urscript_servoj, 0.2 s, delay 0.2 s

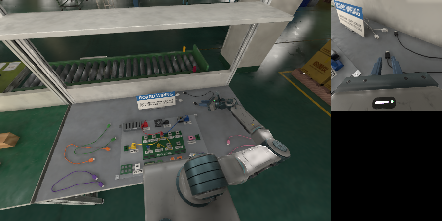R joints 87 106 80 88 127 -43 -69, 599 -247 48, 62 58 -53, 69 -72 1, 26. Torso joints 598. Base. Camera -3 138 802, 60 -10 -79, -16 -99 0
servoj([1.5152, 1.8464, 1.3986, 1.5283, 2.2250, -0.7468, -1.1995])
rq_move(194)
set_torso([0.598])
set_base([0.000, 0.000, 0.0000])

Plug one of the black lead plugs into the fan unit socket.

servoj([1.4661, 1.8585, 1.3903, 1.5055, 2.2109, -0.7080, -1.1811])
set_base([0.000, 0.000, -0.0002])
